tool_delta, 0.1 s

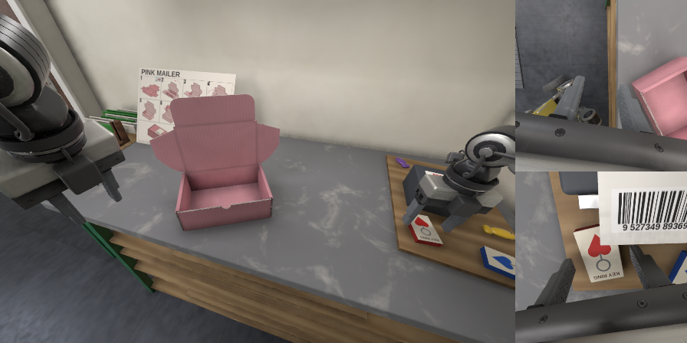R 400 374 272, 0 100 0, 97 0 -24, 72. L -255 229 200, -19 98 12, 53 0 85, 44. Base. Head -11 39. Camera 1218, 0 63 78, 100 0 0

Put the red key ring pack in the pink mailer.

R500500516500500500500 L500500500 B500500500 E501500
